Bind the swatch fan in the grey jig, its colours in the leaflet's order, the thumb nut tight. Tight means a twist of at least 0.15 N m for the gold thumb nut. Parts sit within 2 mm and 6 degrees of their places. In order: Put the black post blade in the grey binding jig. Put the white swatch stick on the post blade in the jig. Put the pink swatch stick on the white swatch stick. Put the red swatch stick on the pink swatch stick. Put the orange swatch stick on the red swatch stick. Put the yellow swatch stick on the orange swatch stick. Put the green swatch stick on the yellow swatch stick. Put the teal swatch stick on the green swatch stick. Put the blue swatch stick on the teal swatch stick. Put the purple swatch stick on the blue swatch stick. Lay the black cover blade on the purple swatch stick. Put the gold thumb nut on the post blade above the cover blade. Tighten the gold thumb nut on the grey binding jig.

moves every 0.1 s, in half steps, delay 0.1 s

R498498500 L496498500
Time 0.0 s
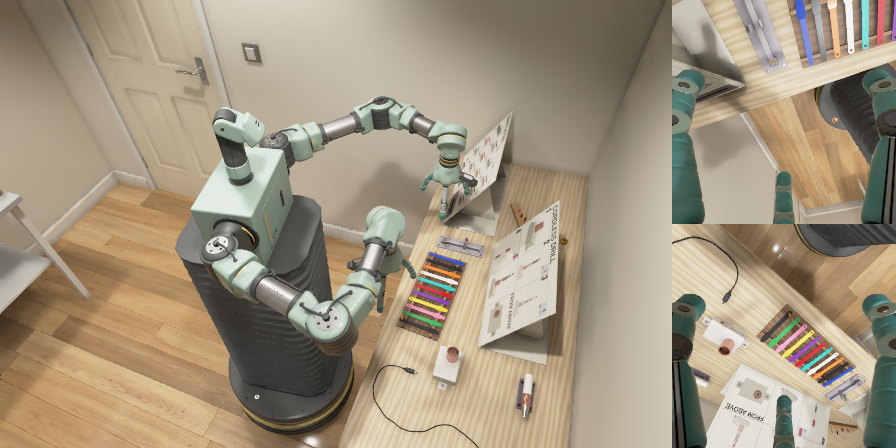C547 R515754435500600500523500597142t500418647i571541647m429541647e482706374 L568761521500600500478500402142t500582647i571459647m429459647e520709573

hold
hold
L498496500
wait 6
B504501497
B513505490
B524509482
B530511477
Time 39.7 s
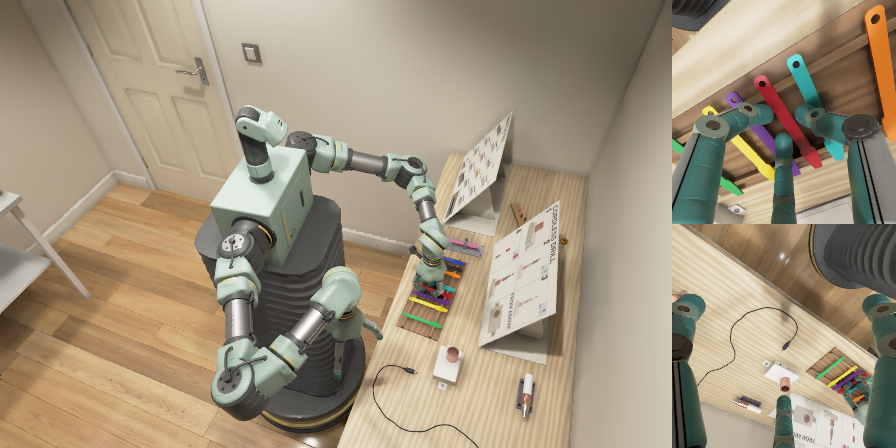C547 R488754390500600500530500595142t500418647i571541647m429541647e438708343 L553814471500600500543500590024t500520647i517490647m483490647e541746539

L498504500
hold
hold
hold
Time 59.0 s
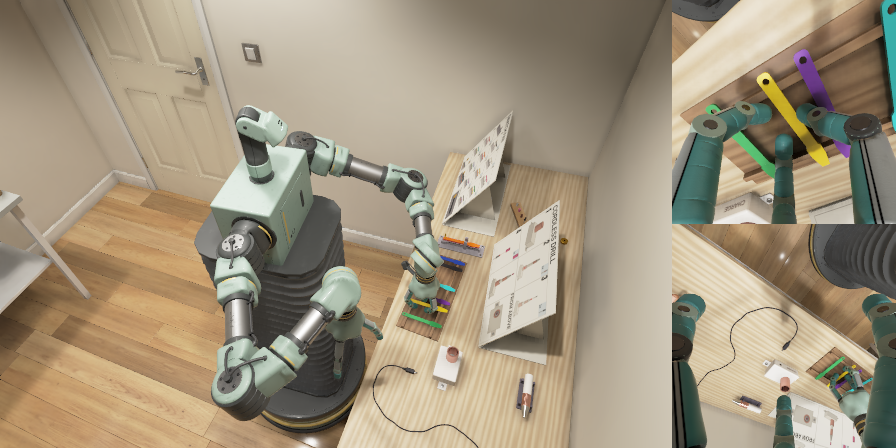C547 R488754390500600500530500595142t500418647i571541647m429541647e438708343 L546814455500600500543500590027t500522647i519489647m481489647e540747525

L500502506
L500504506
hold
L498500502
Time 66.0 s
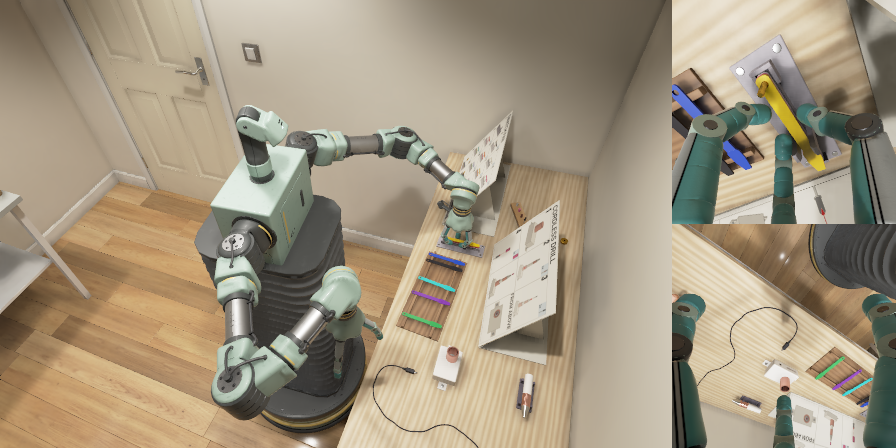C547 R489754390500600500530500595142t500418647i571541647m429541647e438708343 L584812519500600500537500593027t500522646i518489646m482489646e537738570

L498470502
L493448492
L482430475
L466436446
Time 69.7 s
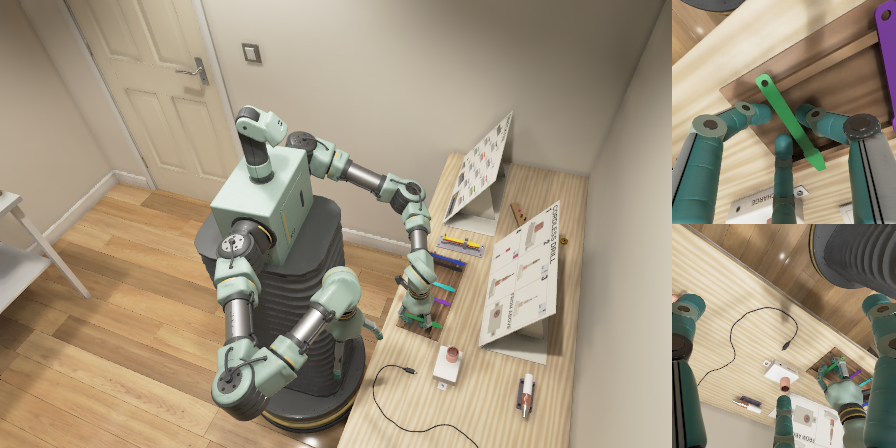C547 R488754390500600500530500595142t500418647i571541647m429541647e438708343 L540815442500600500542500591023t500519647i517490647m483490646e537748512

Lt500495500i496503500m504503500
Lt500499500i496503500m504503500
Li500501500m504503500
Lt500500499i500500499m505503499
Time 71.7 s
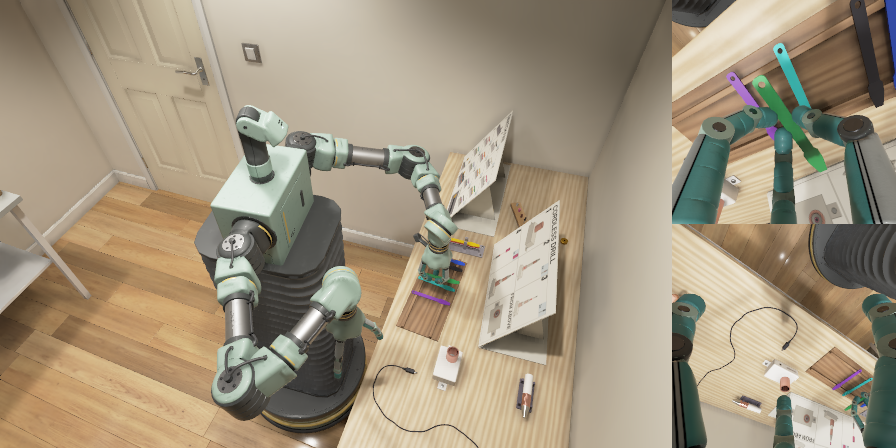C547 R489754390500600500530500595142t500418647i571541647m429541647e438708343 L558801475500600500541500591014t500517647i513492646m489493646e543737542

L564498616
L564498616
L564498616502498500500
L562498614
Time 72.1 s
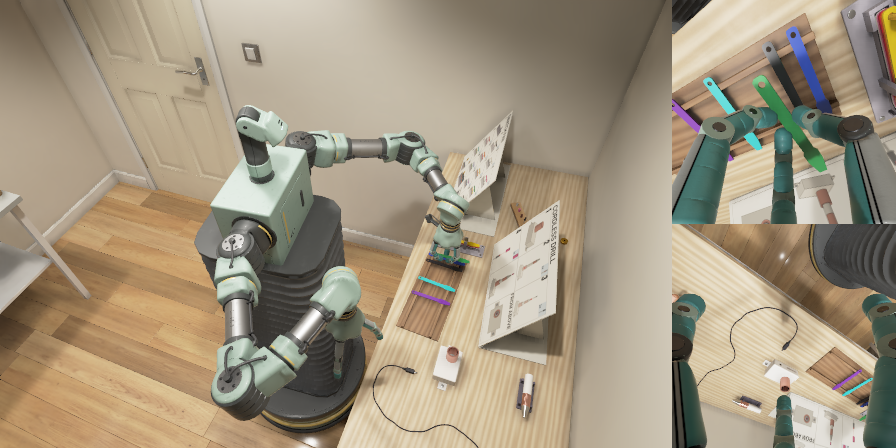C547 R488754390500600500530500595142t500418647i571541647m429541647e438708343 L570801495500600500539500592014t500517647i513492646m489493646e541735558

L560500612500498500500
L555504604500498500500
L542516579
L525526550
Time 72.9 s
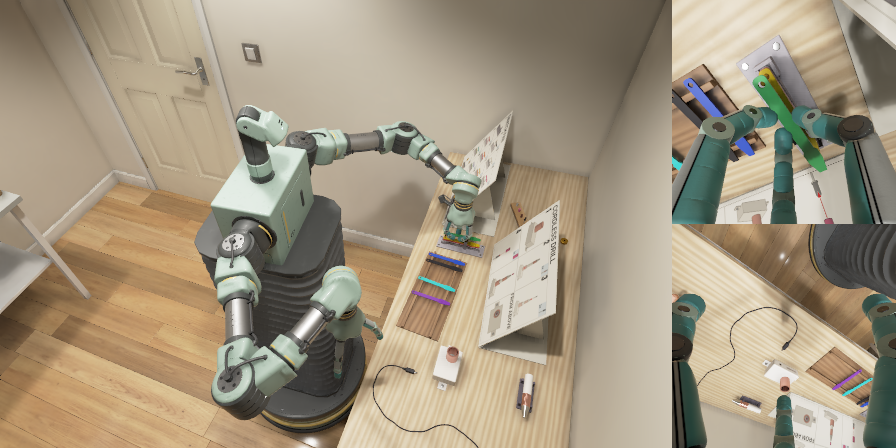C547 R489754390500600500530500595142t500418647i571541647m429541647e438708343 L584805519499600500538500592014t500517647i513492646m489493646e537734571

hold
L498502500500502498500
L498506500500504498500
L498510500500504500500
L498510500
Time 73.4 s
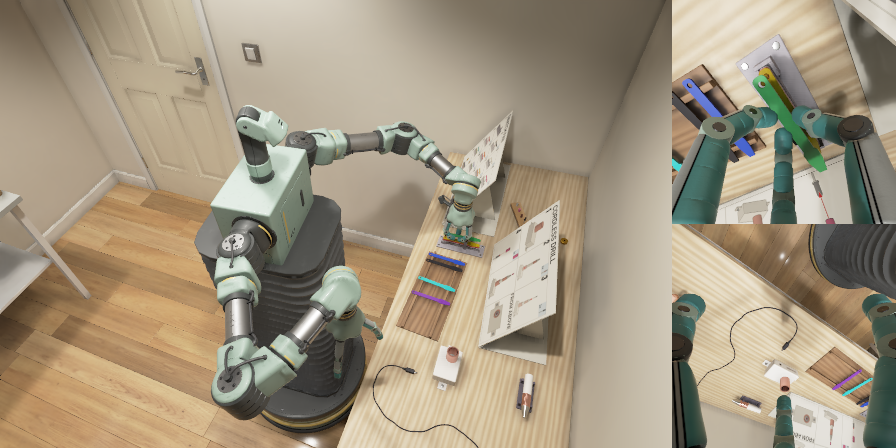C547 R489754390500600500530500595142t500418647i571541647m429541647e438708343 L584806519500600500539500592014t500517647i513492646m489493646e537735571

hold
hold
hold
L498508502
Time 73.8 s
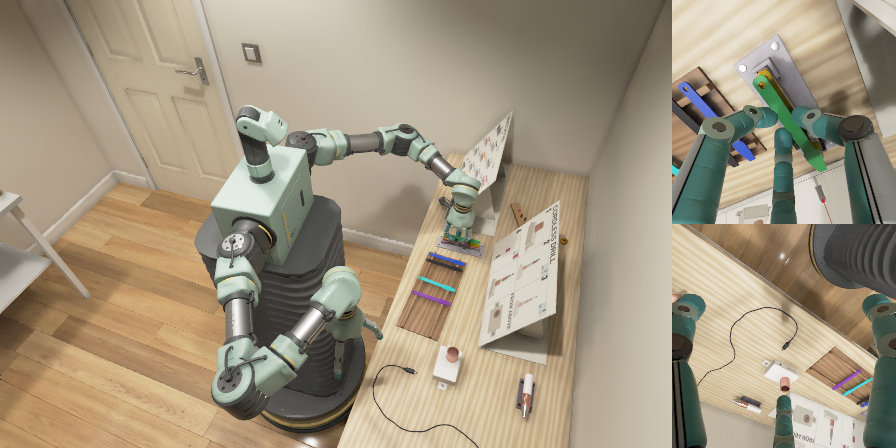C547 R489754390500600500530500595142t500418647i571541647m429541647e438708343 L584808519500600500540500592014t500517647i513492646m489493646e537736570

L498516502
L498518502
L498512500
hold
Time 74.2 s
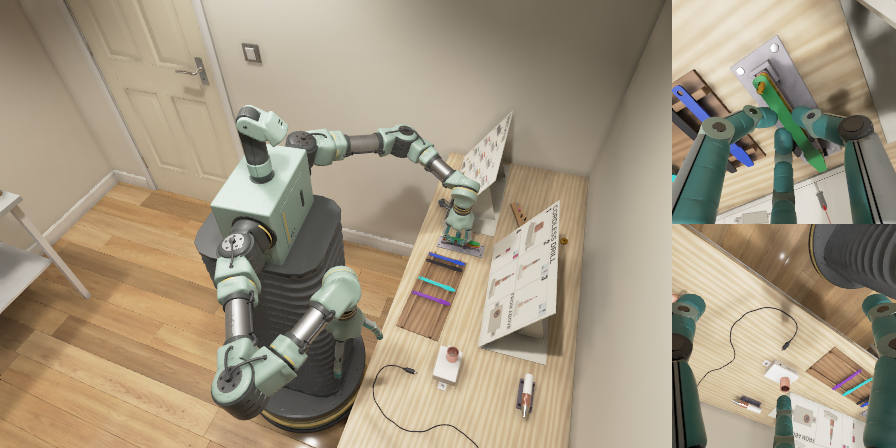C547 R489754390500600500530500595142t500418647i571541647m429541647e438708343 L584810519500600500540500592014t500517647i513492646m489493646e537737570

hold
hold
Lt500497499i500502499m501502499
Lt500499500i500501500m500501500
Lt500501500i501500500m499500500
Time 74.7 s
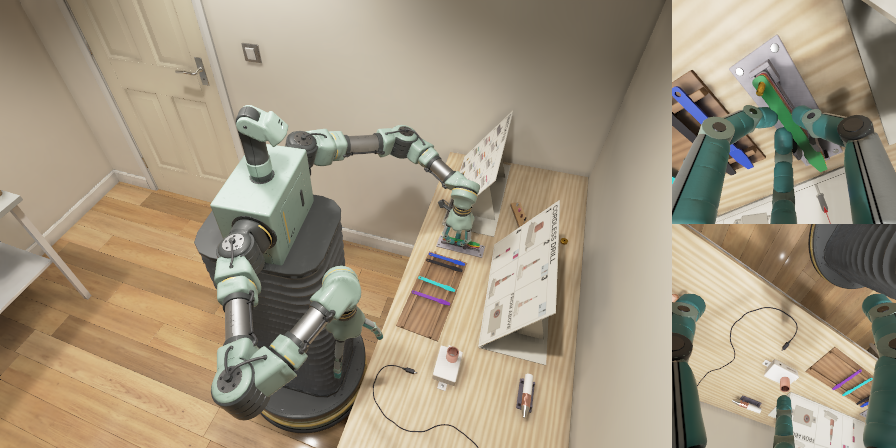C547 R488754390500600500530500595142t500418647i571541647m429541647e438708343 L584811519500600500540500592014t500517647i513492646m489493646e537737570

Lt500502500i502499500m498499500
Lt500503500i503498500m497498500
Lt500504500i504497500m496498500
Lm495497500
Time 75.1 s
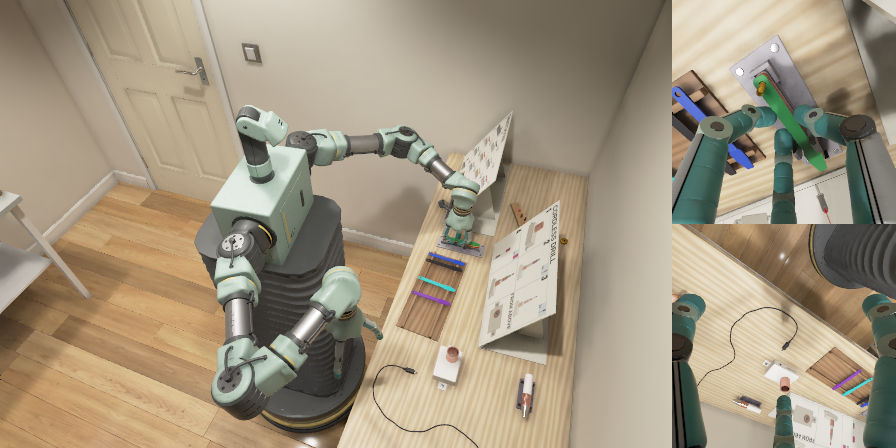C547 R489754390500600500530500595142t500418647i571541647m429541647e438708343 L584811519500600500540500592018t500520647i514491646m487492646e537737570

Lt500501499i503499500
Lm497499500
hold
L498494500
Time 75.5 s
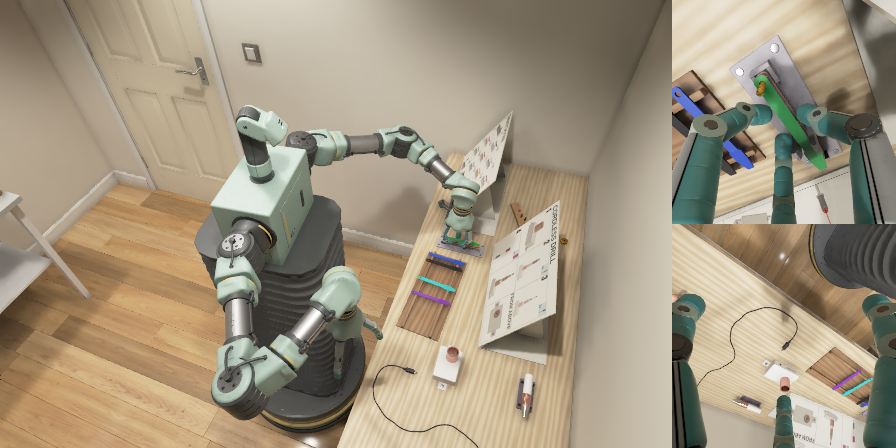C547 R489754390500600500530500595142t500418647i571541647m429541647e438708343 L584811519500600500540500592026t500522646i518489646m482489646e537737570

L498480502
L498462498
L487442485
L473434464
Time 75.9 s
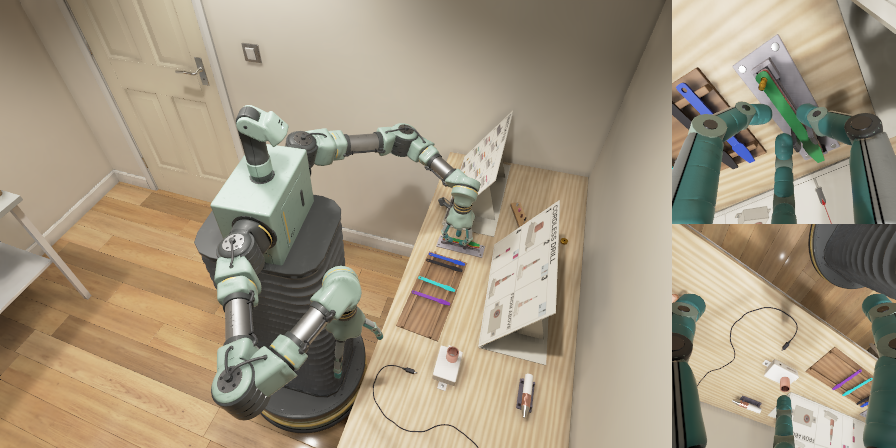C547 R489754390500600500530500595142t500418647i571541647m429541647e438708343 L584807519500600500540500592026t500522646i518489646m482490646e537736570

L453452435500504500500
L440480410500506500500
L429500397500508500500
L429506393500508500500
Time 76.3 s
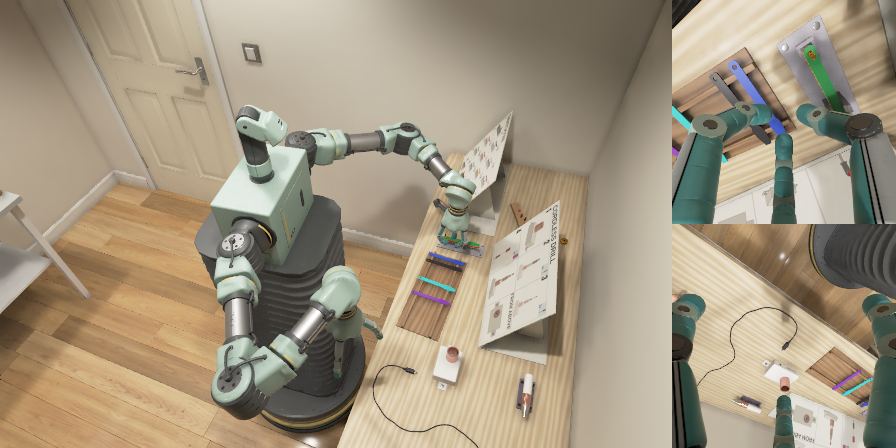C547 R488754390500600500530500595142t500418647i571541647m429541647e438708343 L576800506500600500542500591027t500522646i518489646m482490646e539732568

L427506395500508500500
L429508397500506500500
L431518402498506500500
L440530414498506500500
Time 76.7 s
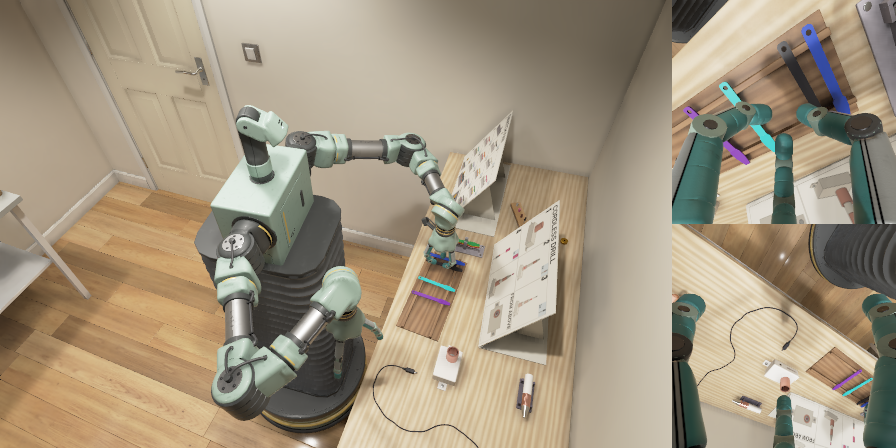C547 R488754390500600500530500595142t500418647i571541647m429541647e438708343 L562803485500600500546499589027t500522646i518489646m482490646e542737552

L458540441
L476542468
L491530491
hold
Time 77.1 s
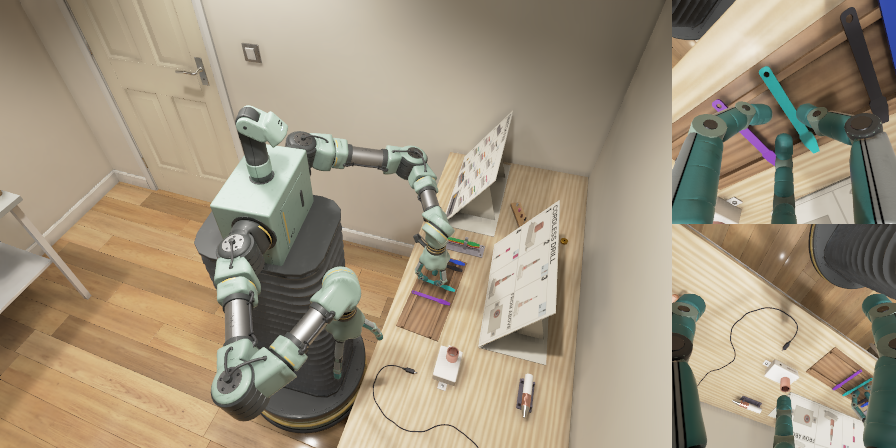C547 R488754390500600500530500595142t500418647i571541647m429541647e438708343 L556809477500600500548500588027t500522646i518489646m482490646e542741546

hold
L498496502500500500500
L498496502
L498498502
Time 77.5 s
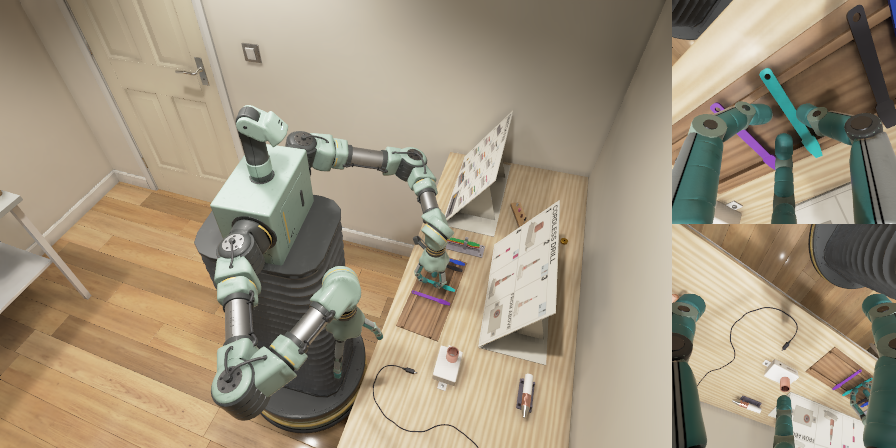C547 R488754390500600500530500595142t500418647i571541647m429541647e438708343 L556810477500600500548500588027t500522646i518489646m482490646e542743545

L498508502
L498516504
L498520504
L500518502
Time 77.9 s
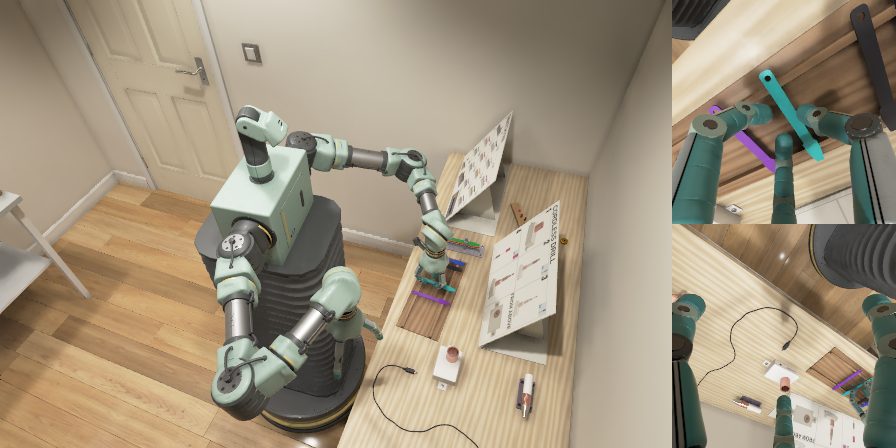C547 R488754390500600500530500595142t500418647i571541647m429541647e438708343 L556812477500600500548500588027t500522646i518489646m482490646e541743545

L498514502
L498510502
L498504502
hold
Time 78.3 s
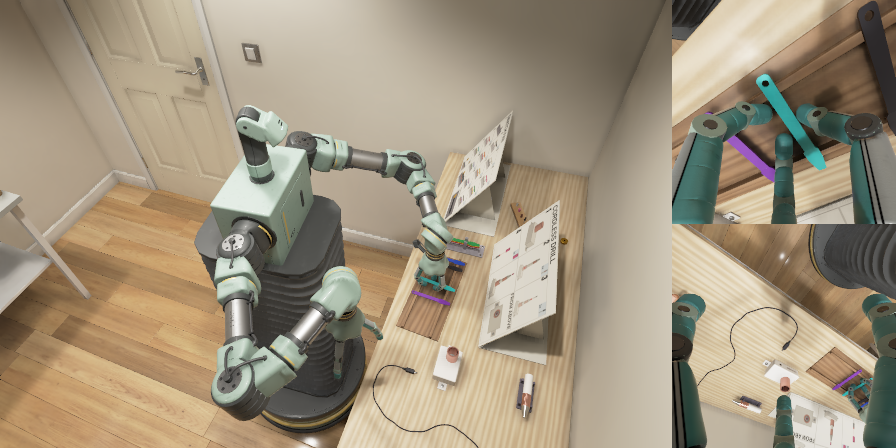C547 R488754390500600500530500595142t500418647i571541647m429541647e438708343 L556815477500600500548500588026t500522646i518489646m482490646e541745545

hold
Lt500496500i498501500m503502500
Li497502500m504502500
Lt500496500
L498498502t500495500i497502500m504502500
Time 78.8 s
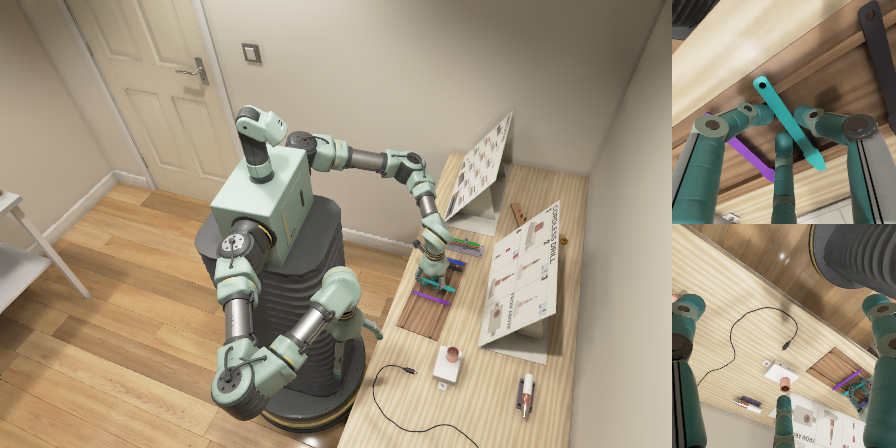C547 R488754390500600500530500595142t500418647i571541647m429541647e438708343 L556815477500600500548500588021t500518646i516491646m484491646e541745545

Li497502500m504502500
Lt500501500i497502500m502501500
Li496503500m499500500
Li496503500
Lt500498499i499501499m502502499
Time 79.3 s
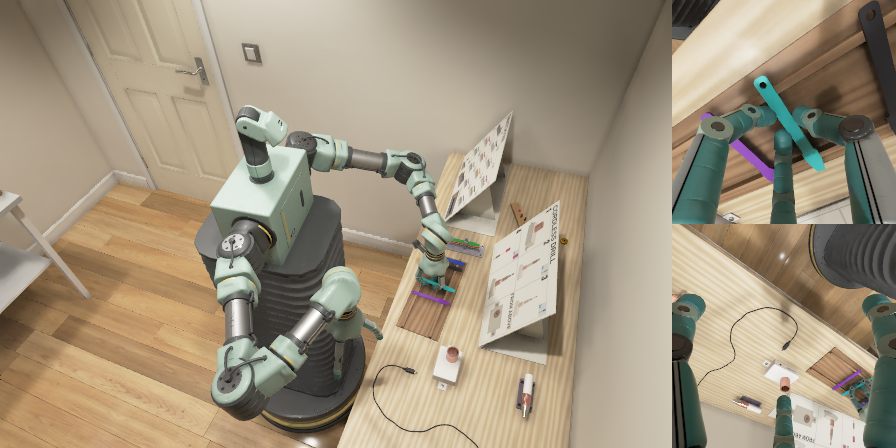C547 R488754390500600500530500595142t500418647i571541647m429541647e438708343 L556815477500600500548500588017t500519647i513492647m486491647e541745545

Lt500495498i498501498m505503498
L498496502
L498480502t500496499m503502499
L500462504i499502499m501502499
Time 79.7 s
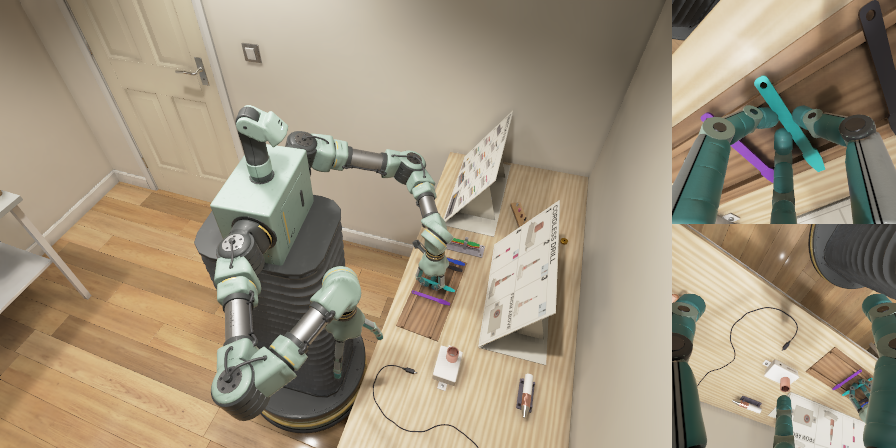C547 R488754390500600500530500595142t500418647i571541647m429541647e438708343 L556815477500600500548500588014t500517646i512492646m489492646e541746545

L507434514500498500500
L516422529i500503500
L536432558500494500500
L552460585500494500500
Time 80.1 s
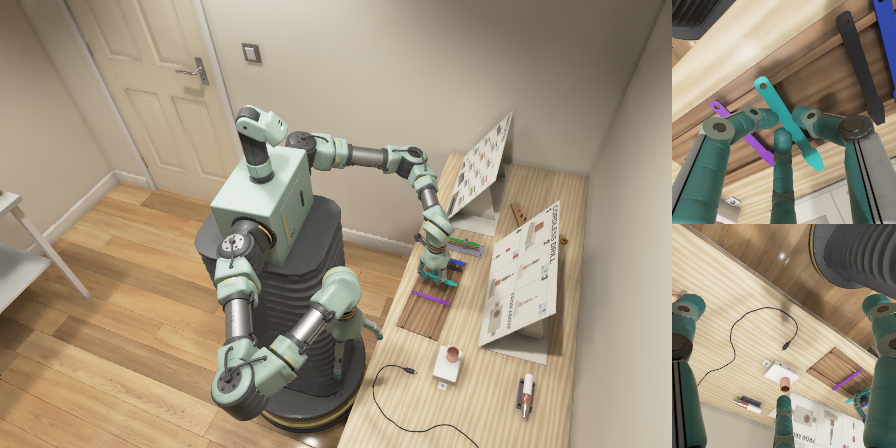C547 R488754390500600500530500595142t500418647i571541647m429541647e438708343 L558804479500600500547500588014t500517647i512492646m489492646e542738549

L563482604500492500500
L567494608500492500500m500503500
L567496608500492500500
L567498608500492500500
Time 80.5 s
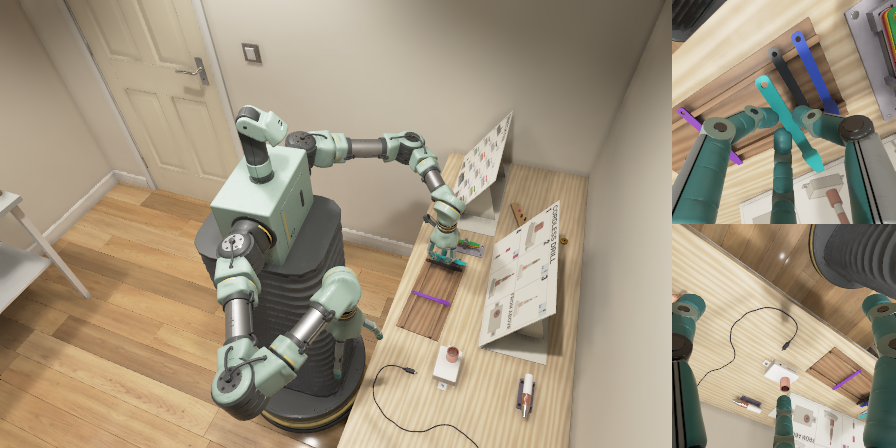C547 R488754390500600500530500595142t500418647i571541647m429541647e438708343 L568801495500600500543500590014t500517647i512493646m489492646e541735560

L565500604500492500500
L559506596500492500500
L545516573
L527526546
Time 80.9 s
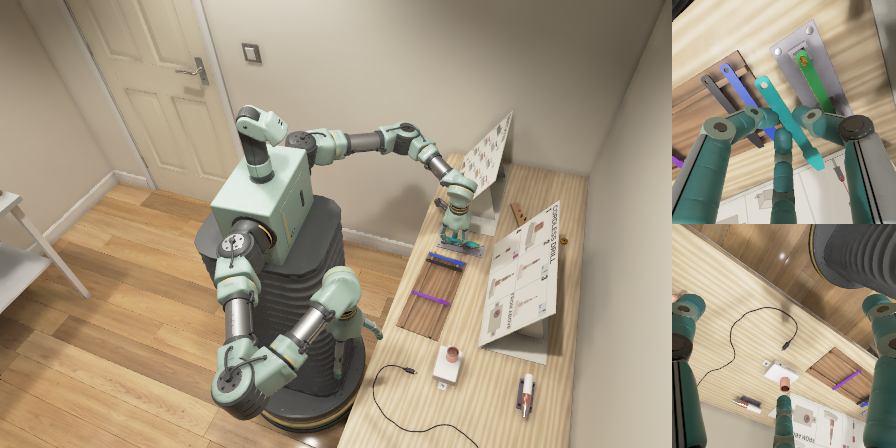C547 R488754390500600500530500595142t500418647i571541647m429541647e438708343 L581802515500600500539500592014t500517647i512493646m489493646e538733570

L511520521
L503510508
hold
hold
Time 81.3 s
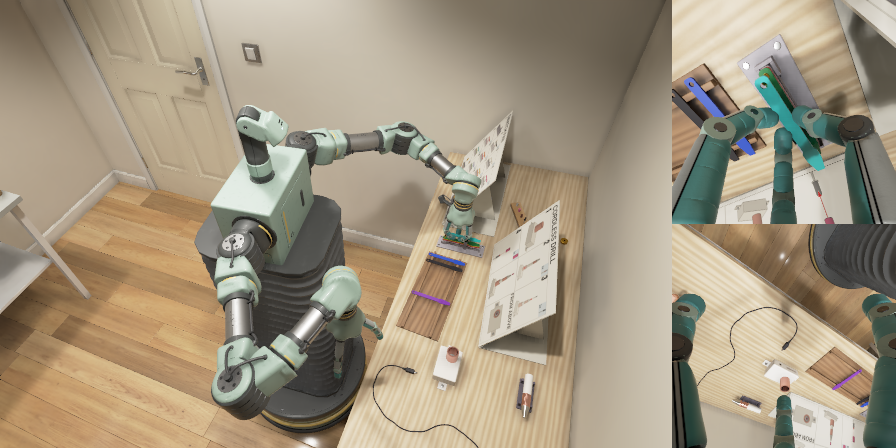C547 R489754390500600500530500595142t500418647i571541647m429541647e438708343 L584805519500600500538500592014t500517647i512493646m489493646e537735571

hold
L498502500
L498508500500498500500
L498512498
L498510500
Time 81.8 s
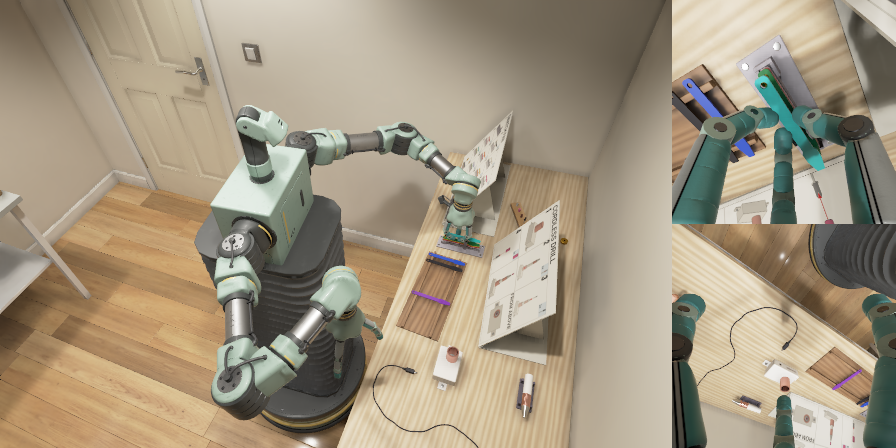C547 R489754390500600500530500595142t500418647i571541647m429541647e438708343 L584806519500600500538500593014t500517647i512493646m489493646e537735571

hold
hold
hold
L498506500
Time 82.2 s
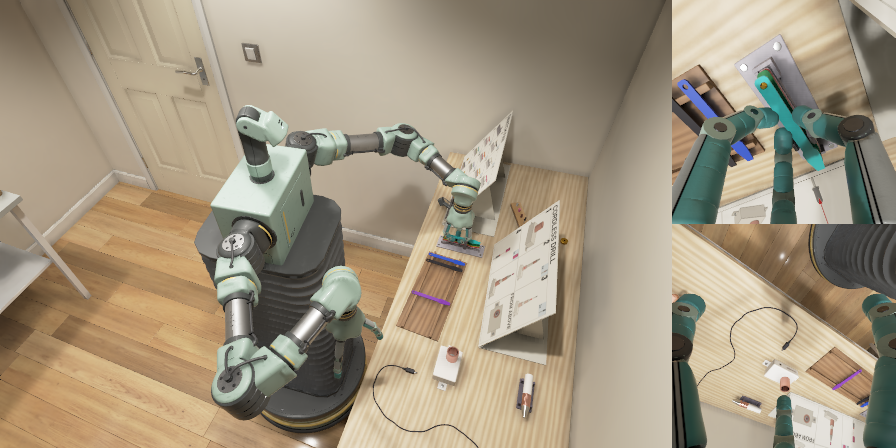C547 R489754390500600500530500595142t500418647i571541647m429541647e438708343 L584808519500600500537500593014t500517647i512493646m489493646e537736570

L498514500
L498516500
L498510502i498501499m502502499
hold
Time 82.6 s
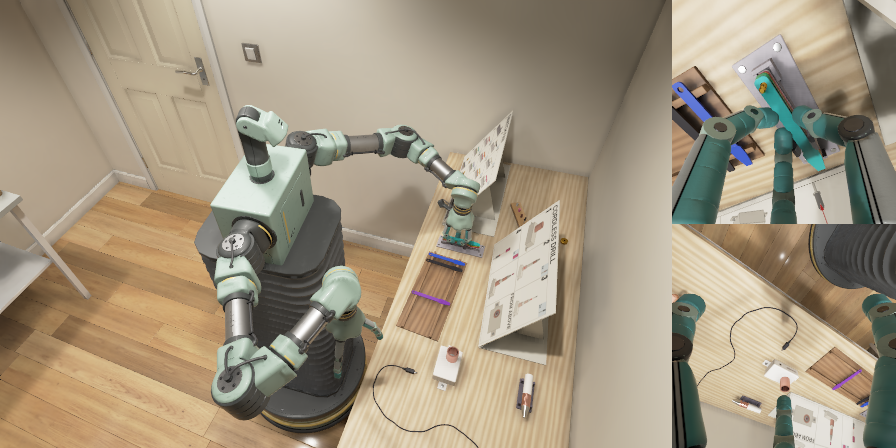C547 R489754390500600500530500595142t500418647i571541647m429541647e438708343 L584810519500600500537500593014t500517647i512493646m489493646e537737570

hold
hold
Lt500498499i500501499m501501499
L498498500t500501500i501500500m499500500
Lt500502500i502499500m498499500
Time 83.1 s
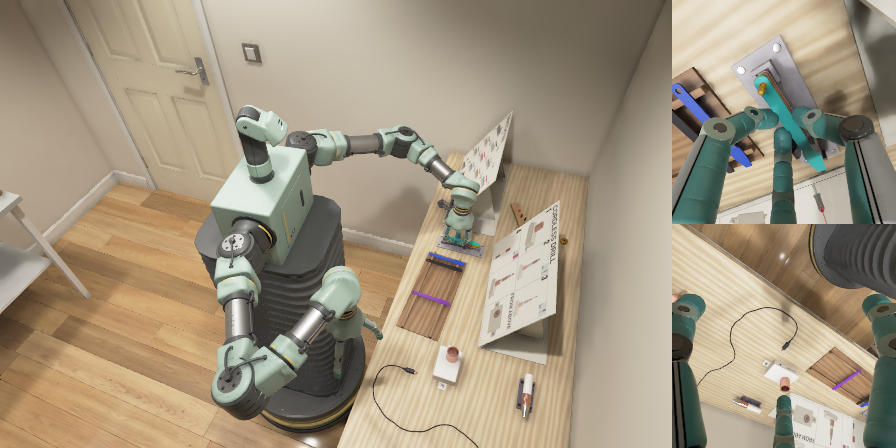C547 R488754390500600500530500595142t500418647i571541647m429541647e438708343 L584811519500600500537500593013t500517647i511492646m490492646e537738570

Lt500503500i503499500m497499500
Lt500504500i504498500m496498500
Li504498500m495498500
Lt500501500i504498501m495498501
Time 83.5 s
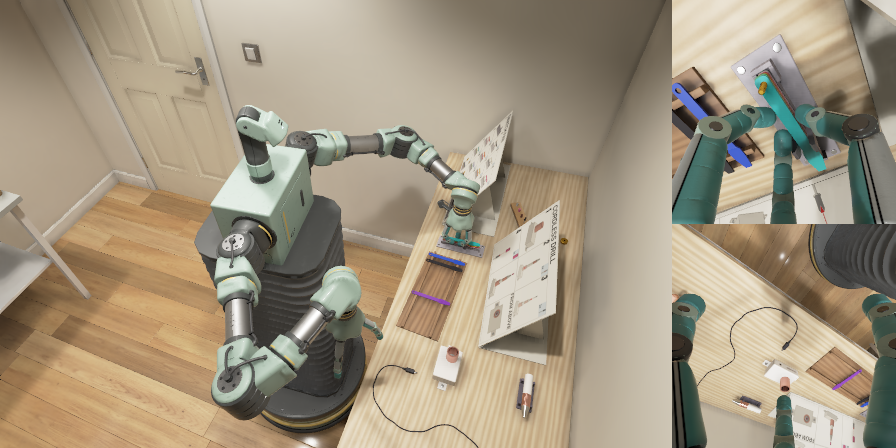C547 R489754390500600500530500595142t500418647i571541647m429541647e438708343 L584811519500600500537500593021t500521647i514491646m486491646e537738570

Li503499501
L498490500
L498476502m498499500
L492456497i501500500m499500500
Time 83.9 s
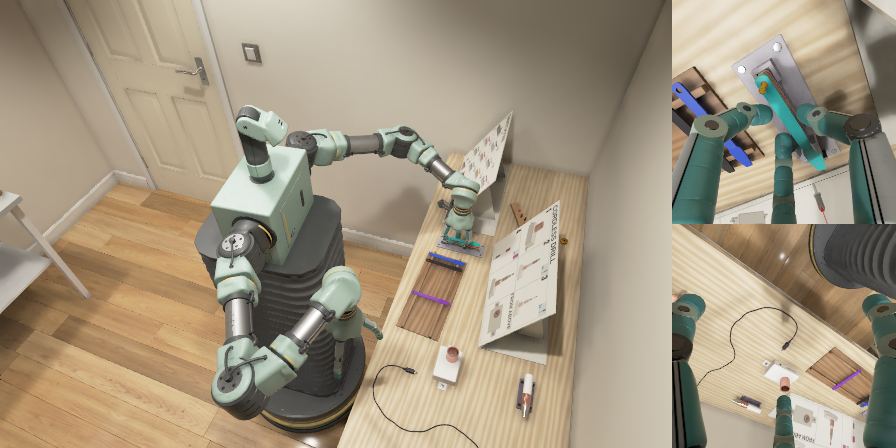C547 R489754390500600500530500595142t500418647i571541647m429541647e438708343 L584810519500600500537500593026t500522647i518489646m483489647e537738570

L483440487500502500500
L466444466500504500500
L446470444500508500500
L433502430500510500500
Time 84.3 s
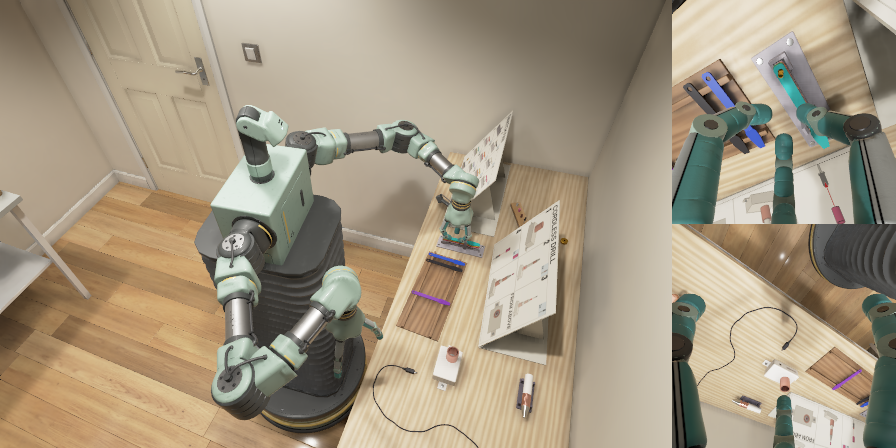C547 R489754390500600500530500595142t500418647i571541647m429541647e438708343 L580801515500600500539500592027t500522647i518489646m482489647e538733571

L433530430500510500500
L448544447
L468546468
L485536487
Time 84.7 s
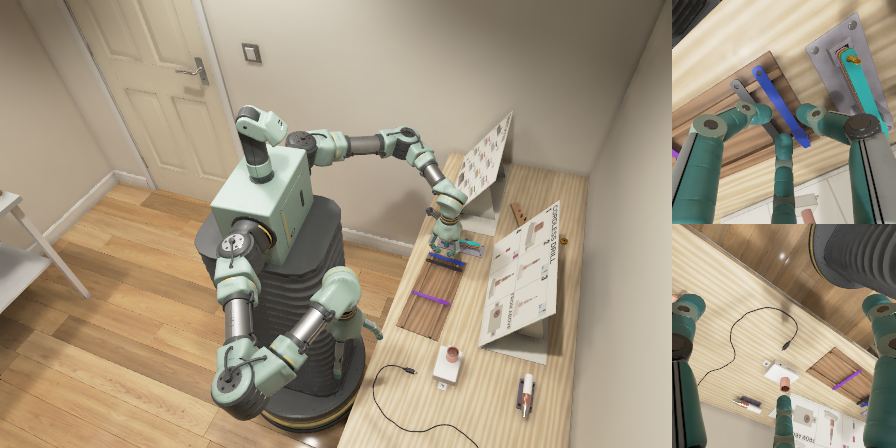C547 R488754390500600500530500595142t500418647i571541647m429541647e438708343 L570807504500600500543499590027t500522647i518489646m482489647e538736567

hold
hold
hold
L498508504
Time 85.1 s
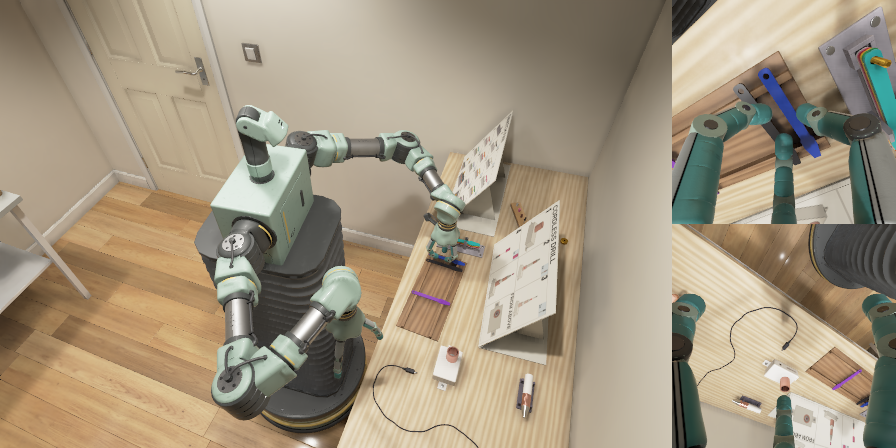C547 R489754390500600500530500595142t500418647i571541647m429541647e438708343 L569810503500600500543500590027t500522647i518489646m482489647e538740565

L498518504
L498520504
L498514502
hold
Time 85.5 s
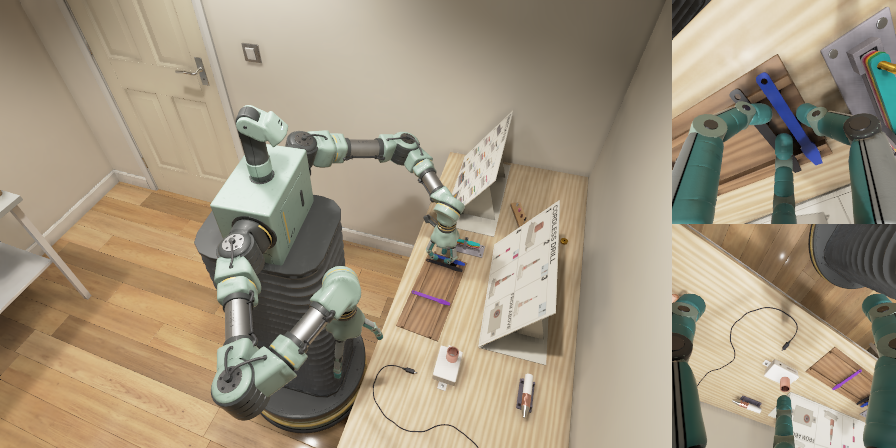C547 R489754390500600500530500595142t500418647i571541647m429541647e438708343 L569813503500600500543500590027t500522647i518489646m482489647e538741565

L500500502
L500498504
L500498506
L498500504
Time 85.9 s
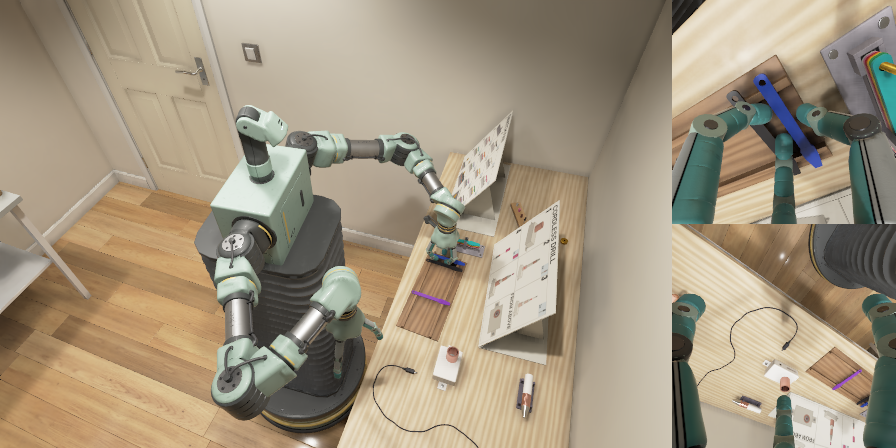C547 R488754390500600500530500595142t500418647i571541647m429541647e438708343 L569814503500600500543500590027t500522647i518489646m482489647e538742565

L496502500
L496504498
L496504498
L498502500
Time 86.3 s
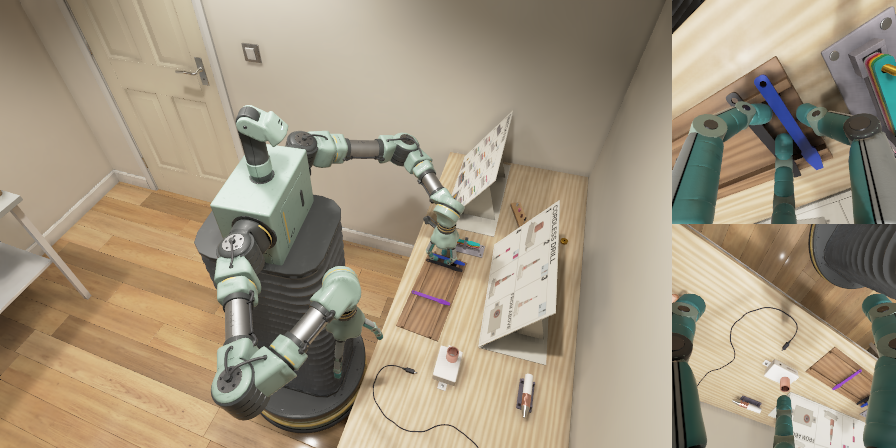C547 R488754390500600500530500595142t500418647i571541647m429541647e438708343 L569815503500600500543500590027t500522647i518489646m482489647e538742565

hold
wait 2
Lt500494500i496502500m505503500
L498500502
Lt500494500i496502500
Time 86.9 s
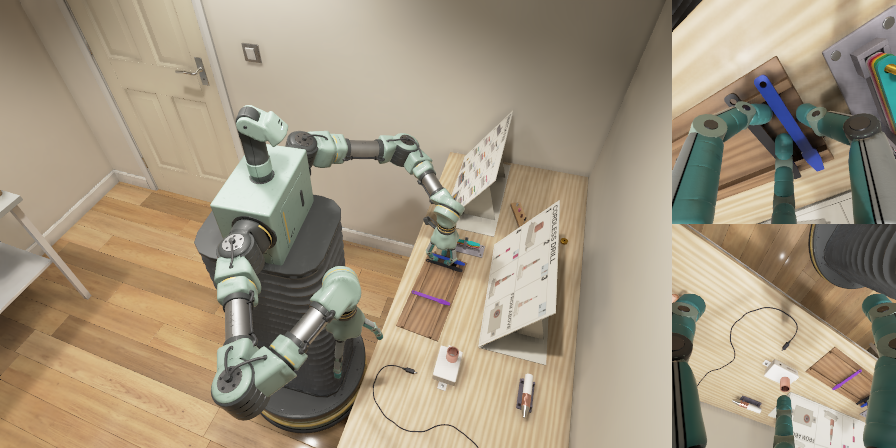C547 R488754390500600500530500595142t500418647i571541647m429541647e438708343 L569815503500600500543500590025t500521647i518490646m482490647e537742565

Li496503500m505503500
Lt500499499i496503500m500500499
Li495503500
Li495504499m499500499
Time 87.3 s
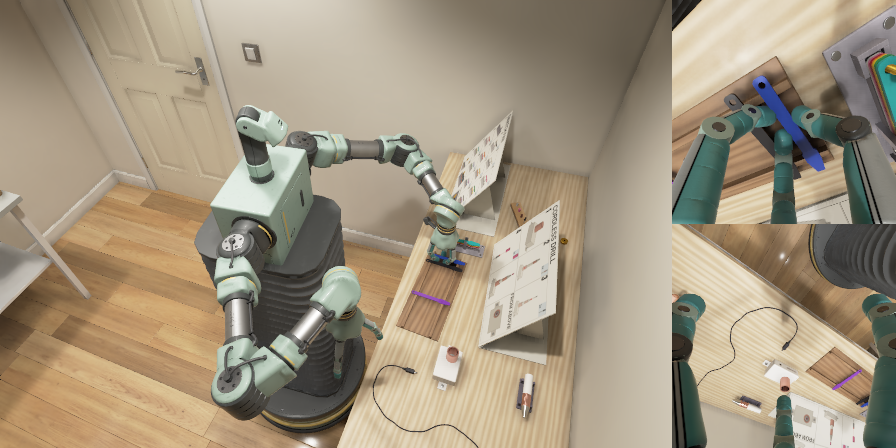C547 R488754390500600500530500595142t500418647i571541647m429541647e438708343 L569815503500600500543500590017t500517647i514492647m486491647e537743565

Li494504499
Lt500496499i496503498m503502499
Lt500495498
L498490500
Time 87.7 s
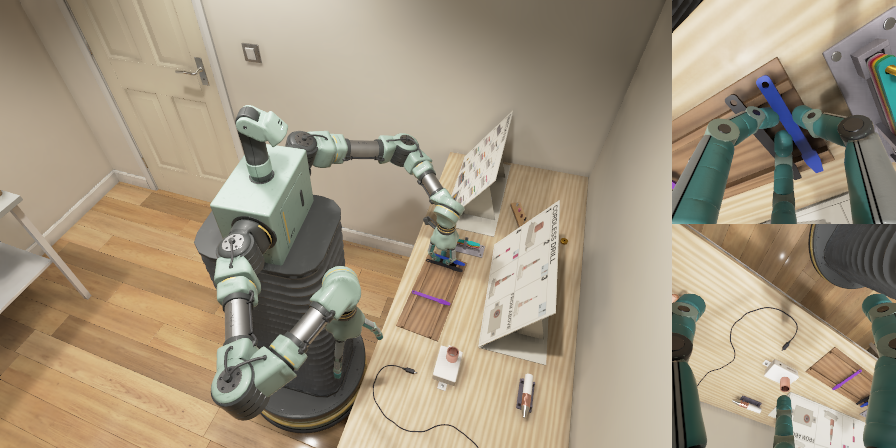C547 R488754390500600500530500595142t500418647i571541647m429541647e438708343 L569815503500600500543500590014t500517647i510493647m487491646e537743565

L498476500t500496498m502502499
L500454504i499504498
L507432510500498500500
L522428525500496500500
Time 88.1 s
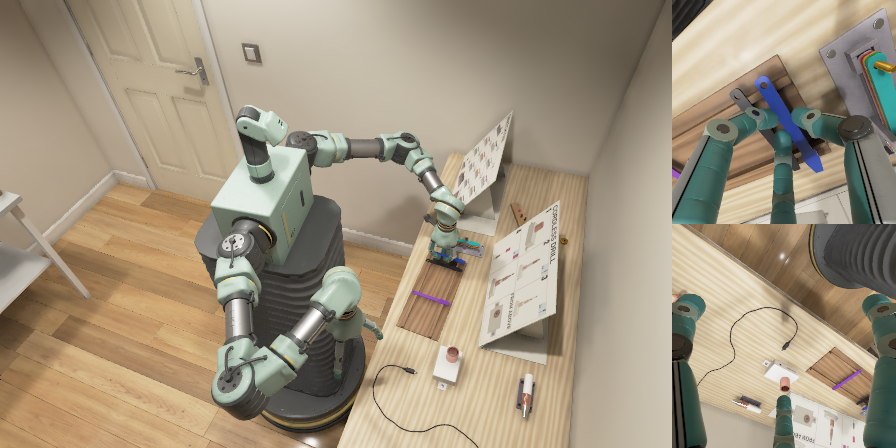C547 R489754390500600500530500595142t500418647i571541647m429541647e438708343 L569811503500600500543500590014t500517647i511493647m487491646e538741565

L541440547500494500500
L559466566500494500500
L565488574500492500500m501503499
L556508562
